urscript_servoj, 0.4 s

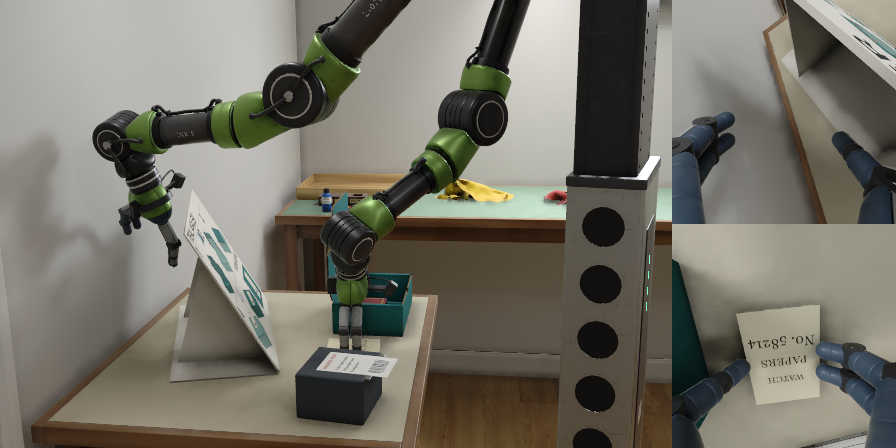R joints -59 17 47 -29 -89 -44, 329 86 12, -1 3 -100, -34 94 3, 61, tips 0 -41 137, 12 37 137, -12 37 137. L joints 7 36 48 14 -102 -27, 691 205 209, 39 -45 -81, -87 11 -48, 97, tips 0 58 146, 12 -57 147, -12 -57 146. Torso joints 833. Base. Camera -281 1402 583, 43 -88 -23, -90 -43 -2
servoj([-1.0217, 0.2881, 0.8117, -0.5116, -1.5586, -0.7708]) # right
rq_move(133) # right
set_thumb([0.000, -0.041, 0.137]) # right
set_index([0.012, 0.037, 0.137]) # right
set_middle([-0.012, 0.037, 0.137]) # right
servoj([0.1297, 0.6314, 0.8420, 0.2437, -1.7779, -0.4698]) # left
rq_move(58) # left
set_thumb([0.000, 0.058, 0.146]) # left
set_index([0.012, -0.057, 0.147]) # left
set_middle([-0.012, -0.057, 0.146]) # left
set_torso([0.833])
set_base([0.000, 0.000, 0.0000])

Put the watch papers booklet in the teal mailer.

servoj([-1.0244, 0.2734, 0.8564, -0.5162, -1.5927, -0.7839]) # right
rq_move(164) # right
set_thumb([0.000, -0.025, 0.134]) # right
set_index([0.012, 0.027, 0.136]) # right
set_middle([-0.012, 0.028, 0.136]) # right
servoj([0.1296, 0.6301, 0.8448, 0.2441, -1.7792, -0.4695]) # left
set_base([0.000, 0.000, 0.0001])
